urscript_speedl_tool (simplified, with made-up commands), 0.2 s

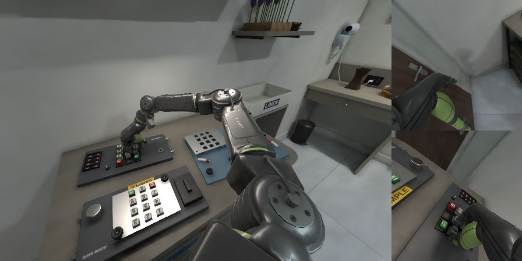R -265 434 462, 0 100 0, -93 0 -37, 6, tips 15 32 124, 16 60 125, 7 45 63, -10 42 56, -22 42 51. L -555 250 -236, 0 100 0, 81 0 -58, 96, tips 15 12 123, 21 -106 124, 4 -106 125, -13 -107 122, -28 -104 102. Base. Head -54 35. Camera 476, 0 58 82, 100 0 0

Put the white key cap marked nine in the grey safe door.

right: speedl(in_tool([0.000, 0.000, 0.000, 0.00, 0.00, 0.00]), a=5)
right: rq_move(255)
right: set_thumb([0.001, -0.038, 0.012])
right: set_index([-0.007, 0.033, 0.013])
right: set_middle([0.000, 0.000, 0.000])
right: set_ring([0.000, 0.000, 0.000])
right: set_little([0.000, 0.000, 0.000])
left: speedl(in_tool([0.000, 0.000, 0.000, 0.00, 0.00, 0.00]), a=5)
left: rq_move(0)
left: set_thumb([0.000, 0.000, 0.000])
left: set_index([0.000, 0.000, 0.000])
left: set_middle([0.000, 0.000, 0.000])
left: set_ring([0.000, 0.000, 0.000])
left: set_little([0.000, 0.000, 0.000])
set_base([0.000, 0.000, 0.00])
set_head([0.00, 0.00])
